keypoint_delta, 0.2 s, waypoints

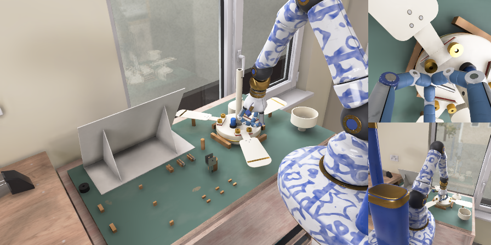R 232 629 977, -8 99 10, -50 -13 86, 4, tips 0 -6 132, 11 6 131, -11 6 131. Base. Camera 733, -4 52 85, 100 8 0

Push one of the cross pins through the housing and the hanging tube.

R498496505499500507501500497t500502499i495498496m504500498 B500500500
